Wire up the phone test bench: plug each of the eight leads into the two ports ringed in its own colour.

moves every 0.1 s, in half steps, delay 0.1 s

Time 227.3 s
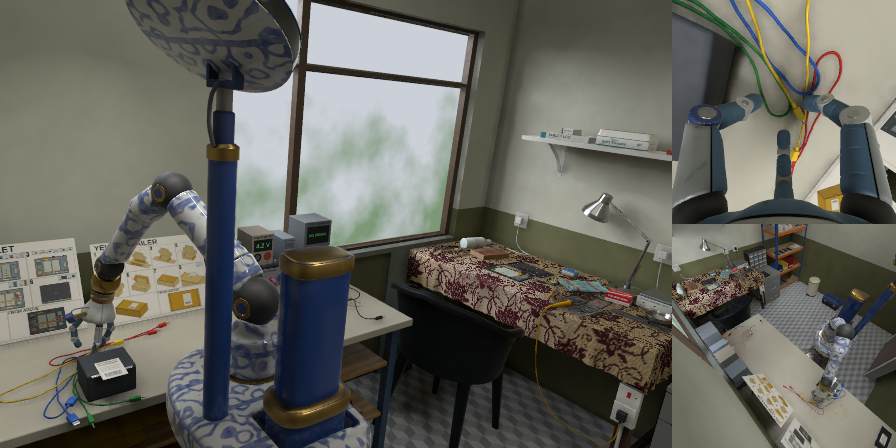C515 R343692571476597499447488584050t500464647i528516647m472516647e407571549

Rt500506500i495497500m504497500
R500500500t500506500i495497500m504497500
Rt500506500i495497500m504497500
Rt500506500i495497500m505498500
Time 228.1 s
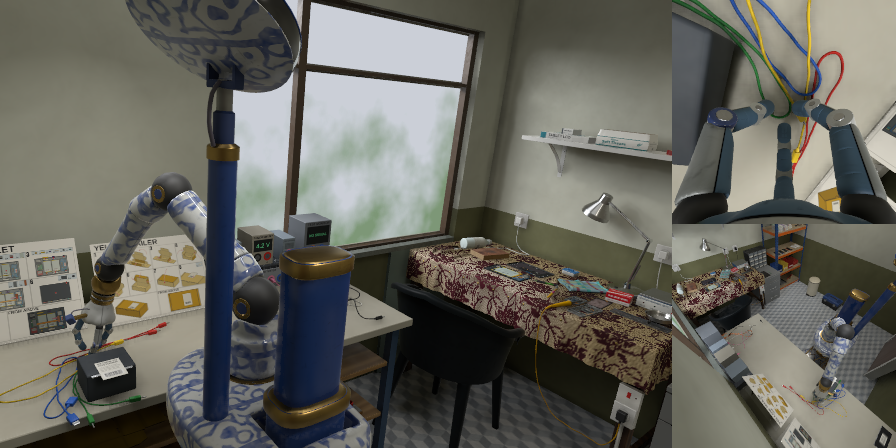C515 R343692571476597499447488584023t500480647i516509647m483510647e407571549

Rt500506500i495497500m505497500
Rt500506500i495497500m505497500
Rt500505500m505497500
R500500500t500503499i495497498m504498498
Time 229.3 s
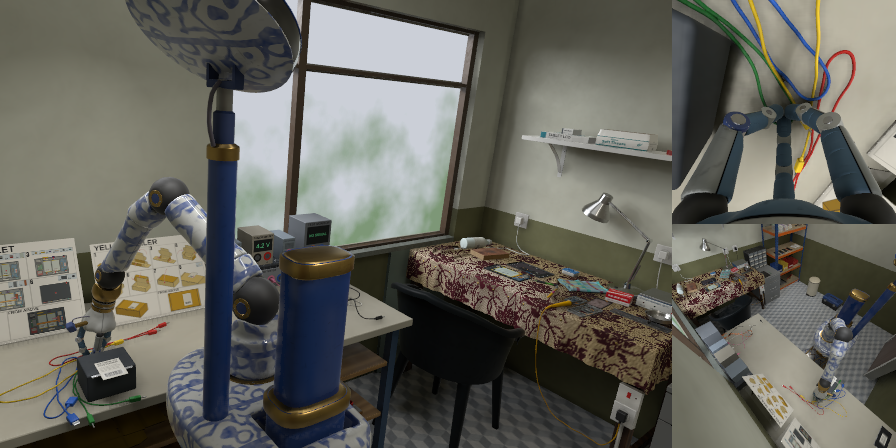C515 R343698571476597499447488584003t500491647i508505647m492505646e405575551

R500512500
R500510500
hold
R500502500
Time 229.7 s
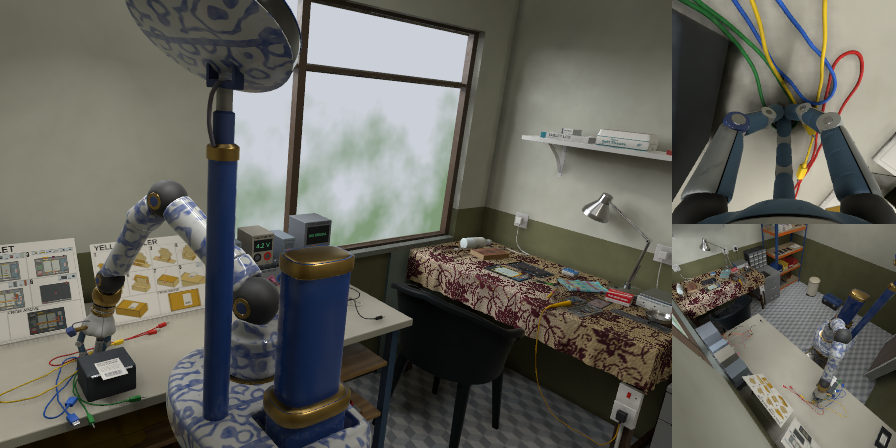C515 R343701571476597499447488584003t500491647i508505647m492505646e404576552

hold
hold
R503500503
R511502508
R521502516
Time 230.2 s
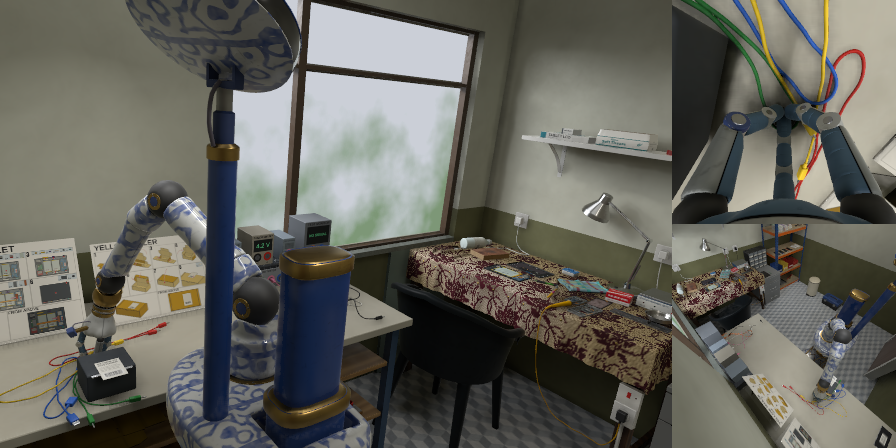C515 R343701571476597499447488584003t500491647i508505647m492505646e404577552

R530500521t500499500
R537500525
R537500528
R538500530t500499500
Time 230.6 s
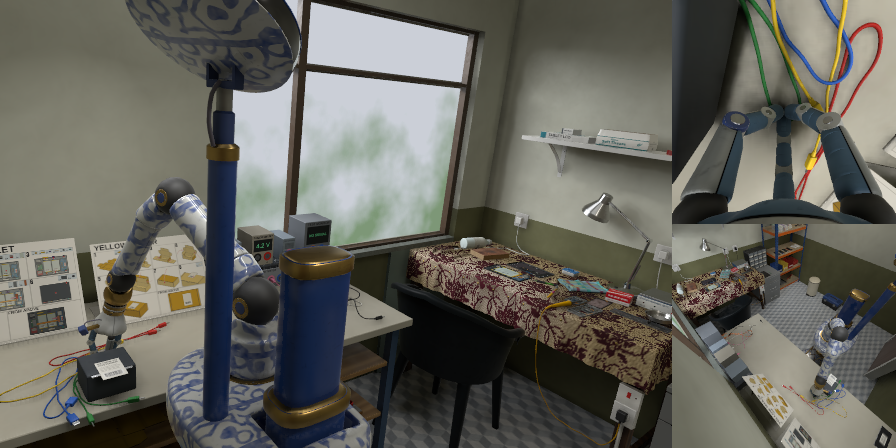C515 R350701575476597499447488584002t500490646i508505647m493504646e407575556

R538502530m498501502
R540502531m498502502
R541502532500500500500t500501500m497503502
R542502537t500503500
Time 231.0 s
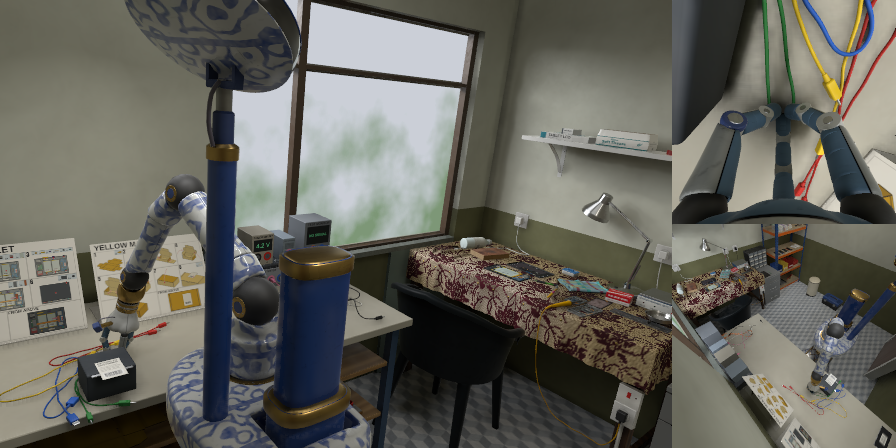C515 R357701580475597498447488584003t500487647i509505647m494502645e412573561

R538502535t500505499m497503502
R533502530t500506498m499500500
R520502517t500506498m501499500
Rt500504498
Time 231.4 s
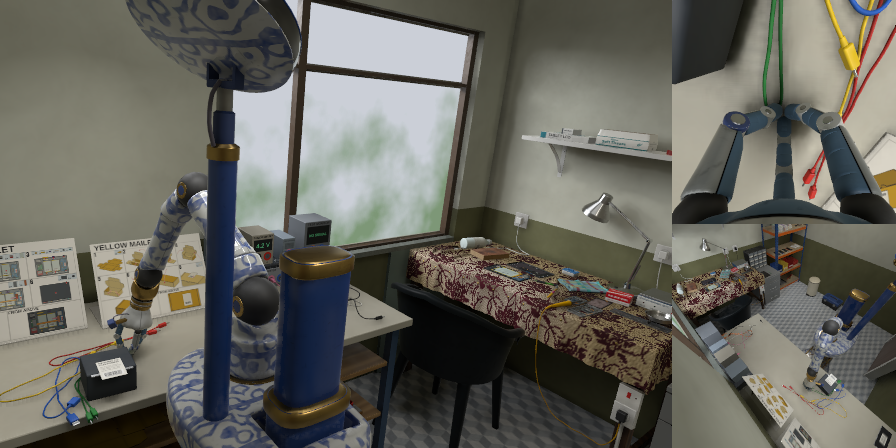C515 R363701586475597498448488584005t500489648i508505647m491506647e417573565

Rt500505498
hold
Rt500504498
hold
R501500504t500504498
R496496499t500504498
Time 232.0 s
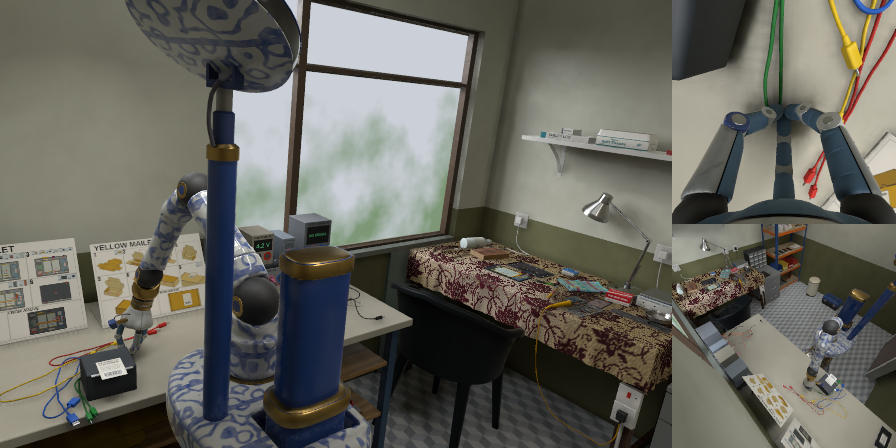C515 R364701586476597498447488584003t500490647i508505647m492505647e418572566

R489490494t500502498i502501500m498501500
R484480490t500495498i506504500m493504500
R486468489t500491499i507504500
R487452487t500491501m494503500
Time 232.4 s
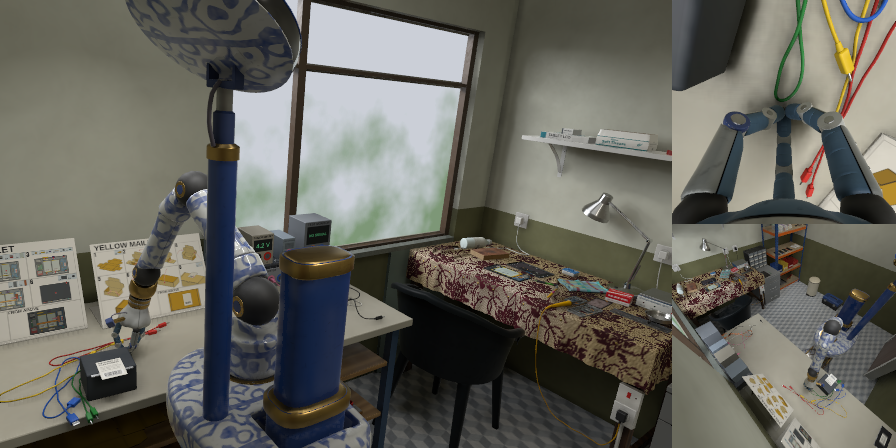C515 R362699585476597499447488584005t500491645i510506647m490506647e417571563

R489442483
R489438477
R487442470500504500500
R490452459500508497500
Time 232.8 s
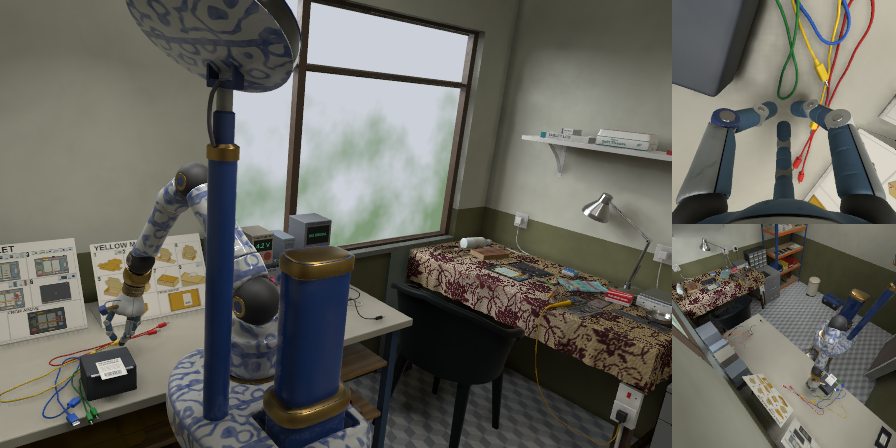C515 R360689582476597499447488584019t500483646i515509647m485508647e419564556

R493462448500512497500
R494472441500514497500
R497478435500516494500
R497482435500518494500
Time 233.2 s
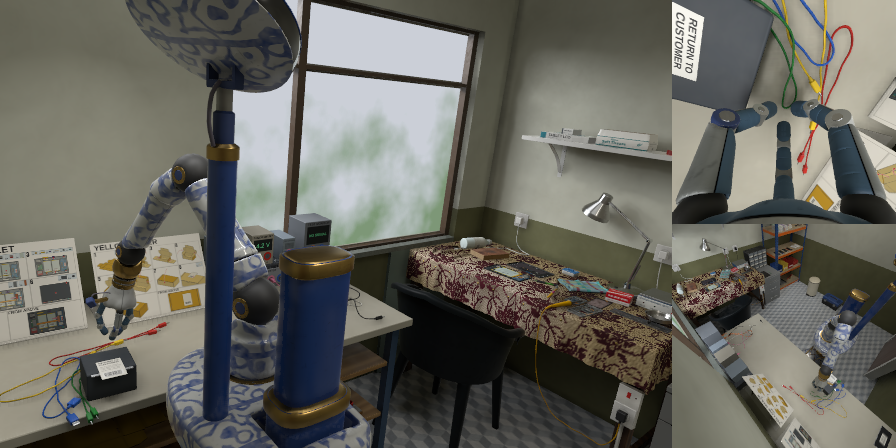C515 R358679570477597501454488588020t500482646i516509647m484509647e420558545

R498484434501518496500
R498482434500516497500
R497482435499516496500
R498484436499516496500
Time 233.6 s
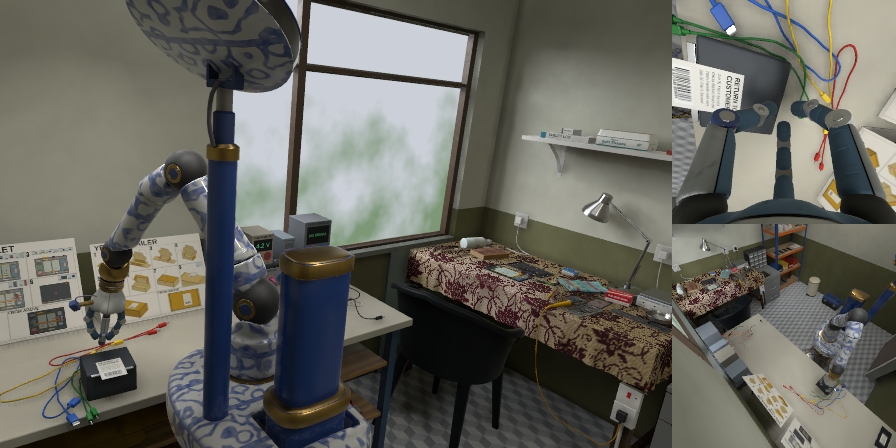C515 R357675556480598504465489593020t500482646i516509647m484509647e421554532

R499484439500516497500
R497488452500512497500
R497490466500508497500
R499494484
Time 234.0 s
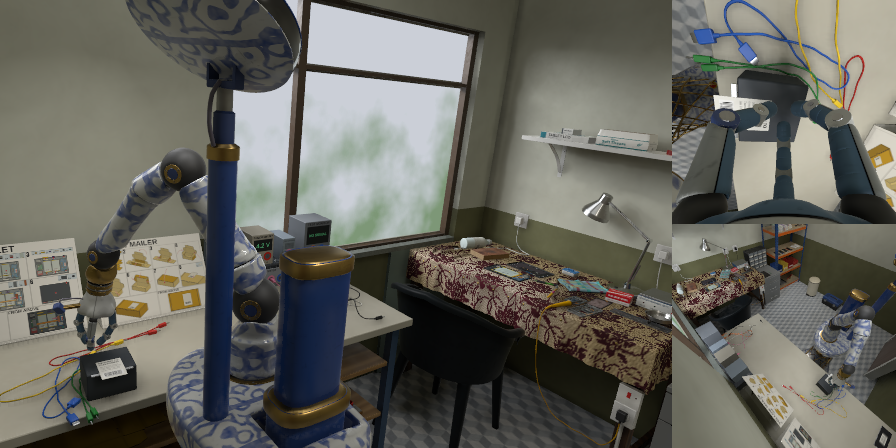C515 R357672543483598505476491597020t500482646i516509647m484509647e422552523

R500498494
hold
hold
Rt500499501m500501500
Rt500486504i512507503m488507503
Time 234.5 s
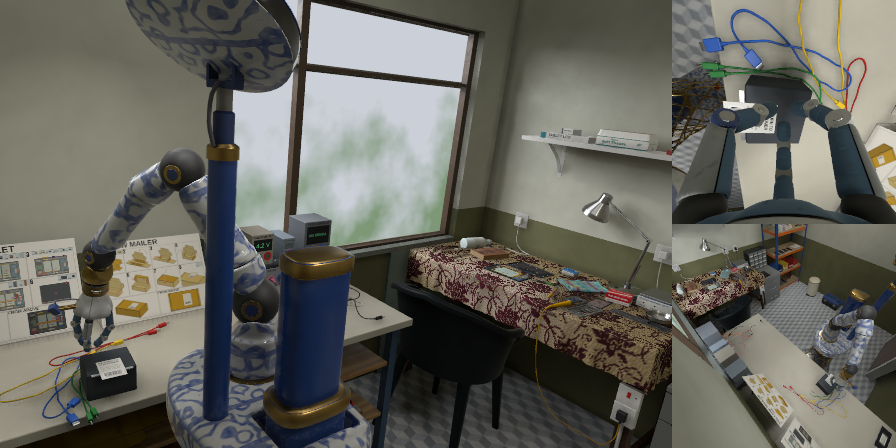C515 R357671541483598505477491597020t500482646i516509647m484509647e422552521

Rt500455504i539523504m461523504
Rt500431493i564537492m436537492
Rt500429479i566538479m434538479
Rt500453478i545526477m455526477
